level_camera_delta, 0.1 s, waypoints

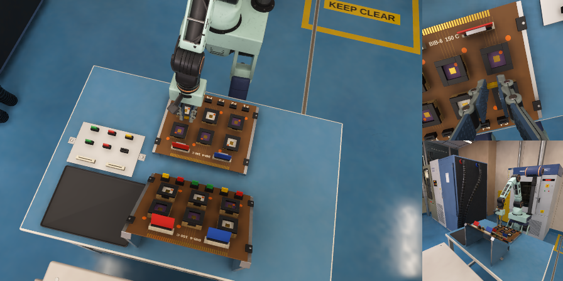R -8 973 510, -1 100 -2, -97 -1 22, 18. Base. Camera 1918, 7 91 40, 100 -7 0

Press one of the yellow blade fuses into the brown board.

R607496551500500499492 B500500500
